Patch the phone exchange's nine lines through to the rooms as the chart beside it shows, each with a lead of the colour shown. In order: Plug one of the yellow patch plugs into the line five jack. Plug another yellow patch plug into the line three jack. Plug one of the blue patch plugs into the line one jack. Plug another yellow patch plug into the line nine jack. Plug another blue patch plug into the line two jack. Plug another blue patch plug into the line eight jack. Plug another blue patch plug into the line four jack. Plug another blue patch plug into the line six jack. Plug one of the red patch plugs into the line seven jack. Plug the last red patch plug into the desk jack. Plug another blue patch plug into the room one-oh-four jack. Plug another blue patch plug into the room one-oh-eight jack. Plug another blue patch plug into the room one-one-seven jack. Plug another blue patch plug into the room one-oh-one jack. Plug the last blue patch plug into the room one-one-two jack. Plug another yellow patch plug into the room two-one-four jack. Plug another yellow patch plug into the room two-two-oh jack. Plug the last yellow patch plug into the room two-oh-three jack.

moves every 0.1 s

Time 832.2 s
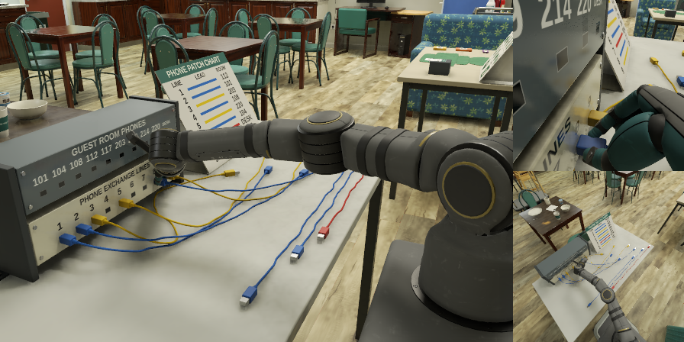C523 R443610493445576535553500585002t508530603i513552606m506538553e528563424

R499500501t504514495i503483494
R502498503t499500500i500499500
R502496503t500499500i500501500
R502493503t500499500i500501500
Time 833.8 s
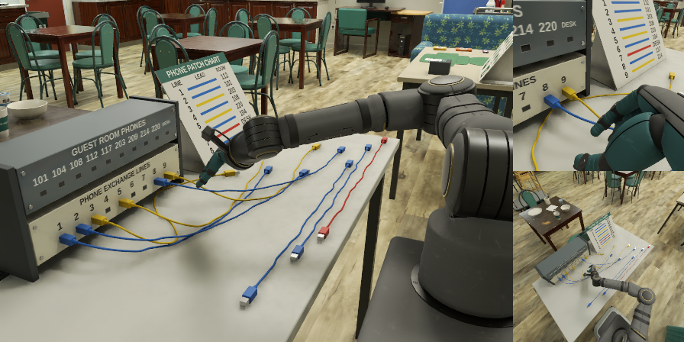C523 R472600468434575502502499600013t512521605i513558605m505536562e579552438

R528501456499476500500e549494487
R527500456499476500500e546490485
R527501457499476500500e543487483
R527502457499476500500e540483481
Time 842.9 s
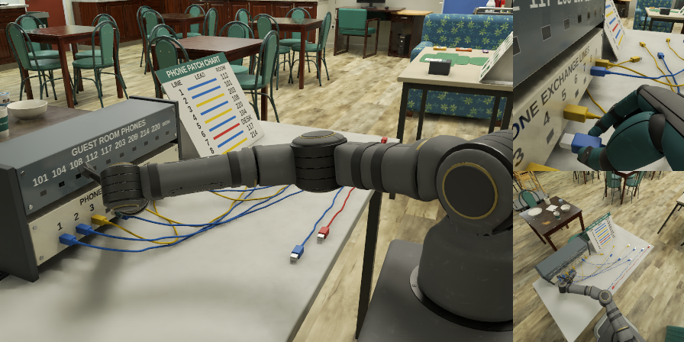C523 R433611453444575536553500585004t512528604i514552605m506538553e525570420

hold
hold
R496499502
R493498503499500500500
R490498504
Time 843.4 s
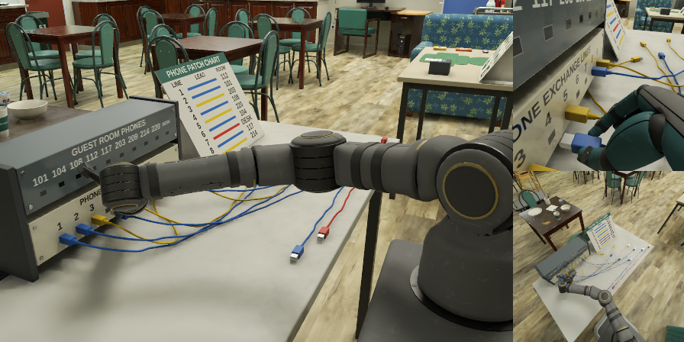C523 R432611454444575535553500585004t512528604i514552605m506538553e524569419

R490499504
R491499504
R492500504t502508498
R494499503
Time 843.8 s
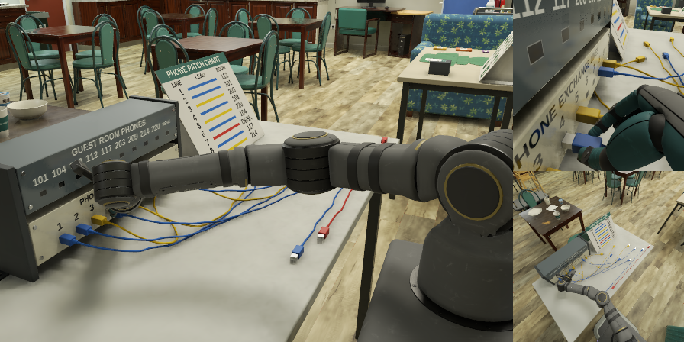C523 R430610455444575535553500585004t512529604i514553605m506538553e521569416

hold
hold
hold
hold
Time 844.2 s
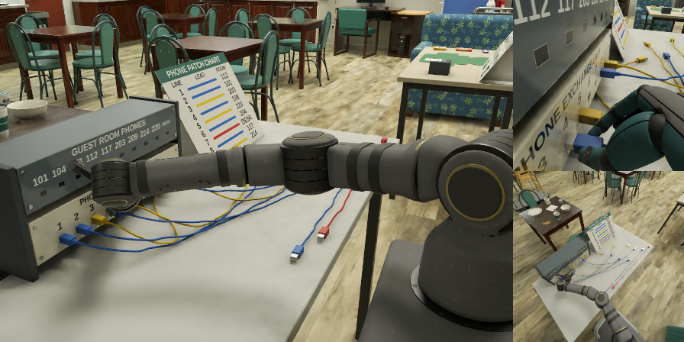C523 R429610455444575535553500585004t512529604i514553605m506538553e521568415

R498501501t504516494i502484494
R497501501t505525488i504475488m500500501
Rt506529486i505472486
Ri506472485m499500500
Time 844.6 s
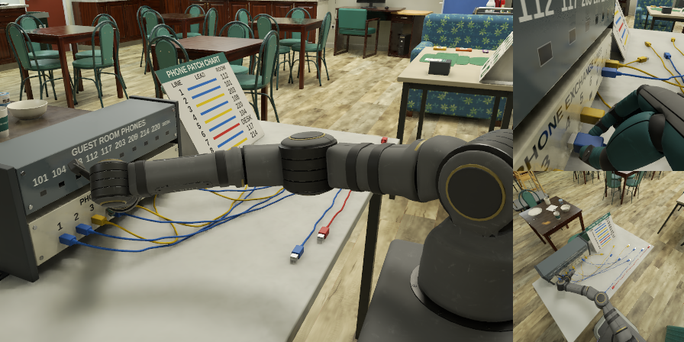C523 R428610455444575535553500585002t512530604i513552605m506537554e520568415

Ri505471485m500500499
hold
hold
R497501501
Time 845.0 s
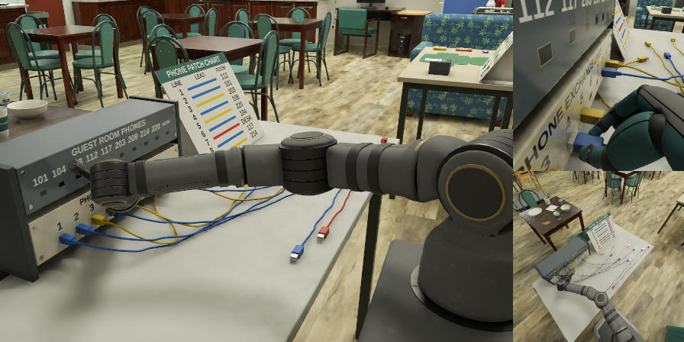C523 R428610455444575535553500585002t512530604i514552605m506537553e520568415

R496501501
R495501502
R494500502
hold
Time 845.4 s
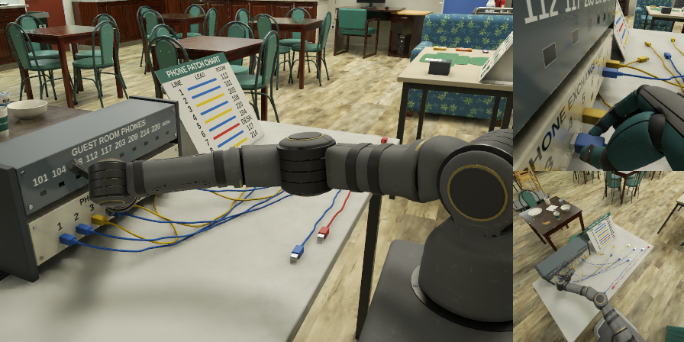C523 R428610455444575535554500584002t511531604i513552605m506537553e519568414

R494501502
R493501502
Rt508527486
R493502501
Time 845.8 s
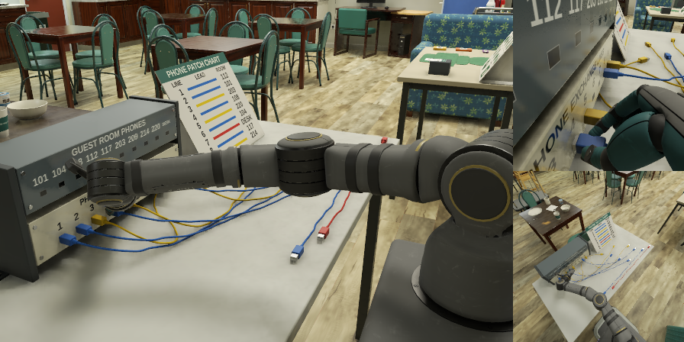C523 R427610455444575535554500584002t510531603i513553605m506537553e518568413

R493502502
R492502502
Rt506527486i506471485
hold
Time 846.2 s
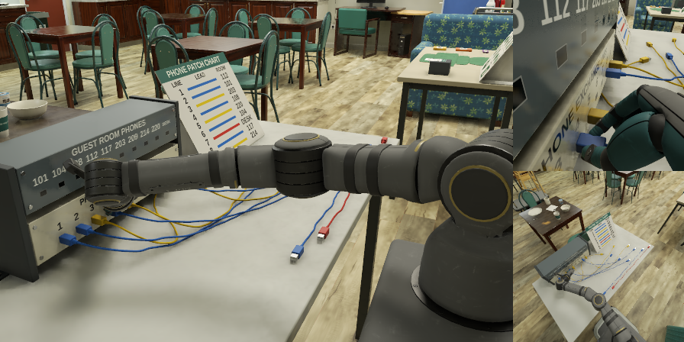C523 R426610456444575535554500584001t510532603i513553605m506537553e517568411

hold
hold
hold
Re497493498
Re496487498
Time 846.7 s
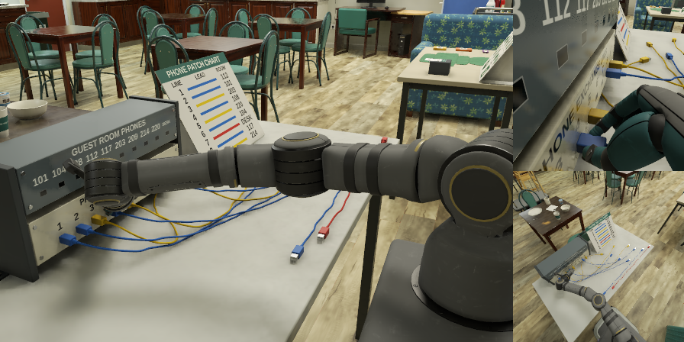C523 R426610456444575535554500584001t510532603i513553605m506537553e517567411

Re494481497
Re494481496
Re494482495
R497500501t504515494i503483494e497483496
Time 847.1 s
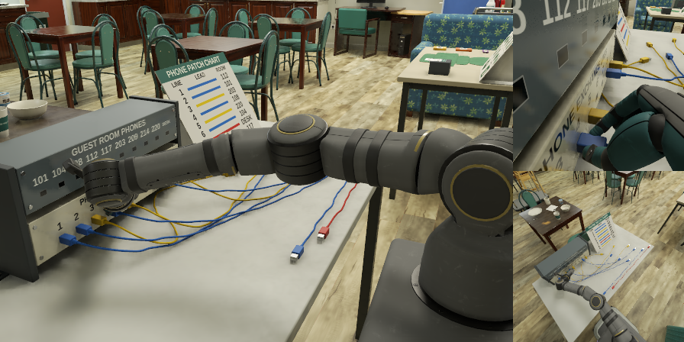C523 R426610456444575536554500584001t510532603i513554605m506537553e516561411

R501498503t500501500i500498500e500485502
R503497503t500499500i500501500e503486505
R503495504t500498500i500501500
R505490502t501499500i500502500
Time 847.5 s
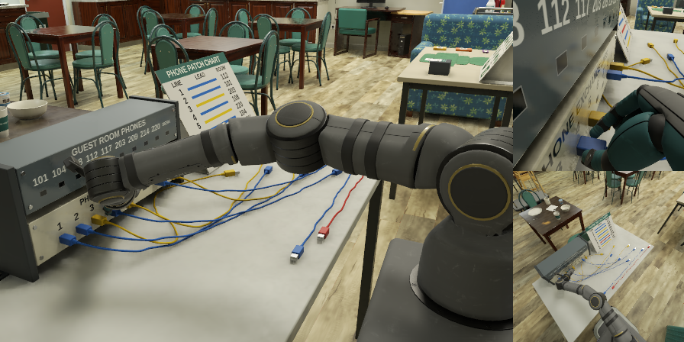C523 R426609456444575535553500585006t508528604i513555605m506537553e516557411

R508482499t501499500i500502500
R517476495500497500500t502499500i500502500
R530476488500491500500t502496500i500500499m500500502
R543481486500485500500t502494500i501500500m500500505
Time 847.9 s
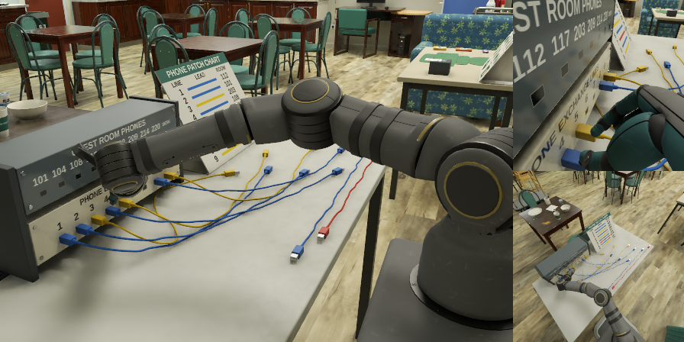C523 R432602454442575532549500587009t510526604i513557605m506537554e522549418

R551488486500480500500t502495500i500500501
R554494489500478500500t502497501i500501501m499500505e567467535
R554498492500477499500m499500505e568472527
R554500495500476499500t501499501m500499503e570475520
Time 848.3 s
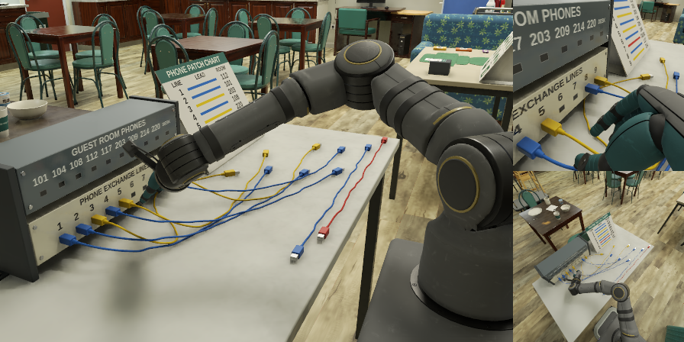C523 R449600450435574518526499596013t512522604i513558606m505537560e542538430

R554500498499476499500m500500503e570476513
R554501499499476500500e571479507
R554501500499476500500m500500501e571481500
R554502500500476500500e570484494
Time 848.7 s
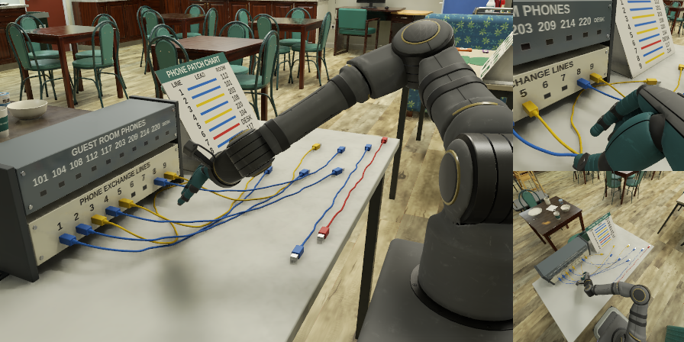C523 R464600450433574502503500600014t512521605i513558606m505537562e565530433

R553501500500476499500e568486488
R553501501500476499500
R552501501499476500500
R552501501499476500500
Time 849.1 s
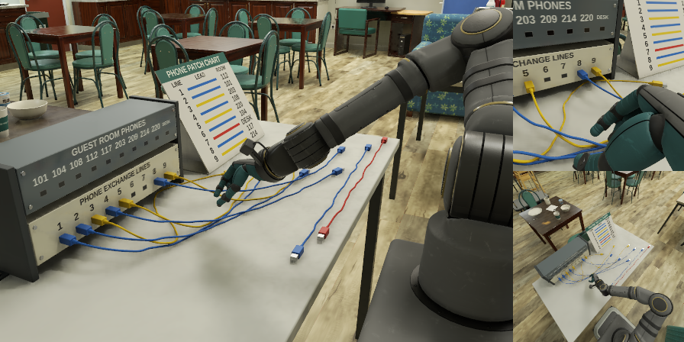C523 R484600450435574483473499596014t512521605i513558606m505537562e587526429

R552501501500476500500
R552501501500476500500
R552502501500476500500
R552502502500475500500
